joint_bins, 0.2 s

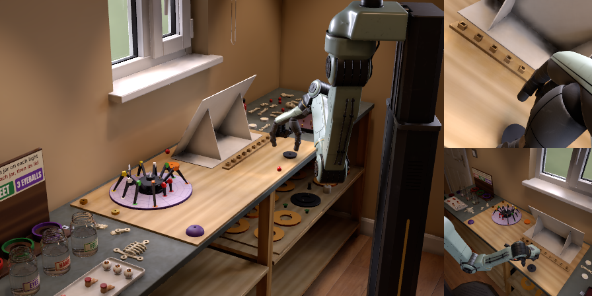R joints 83 14 116 32 -107 -42, 249 -447 75, 0 2 -100, 91 -42 -1, 48, tips 20 10 149, 20 102 150, 8 52 89, -13 48 80. Torso joints 548. Base. Camera 281 1857 979, 9 -92 -37, -100 -10 1

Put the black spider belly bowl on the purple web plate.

136 134 112 133 133 111 106 128 128 128 128 128 128 128 128 128 128 128 128 128 128 128 128
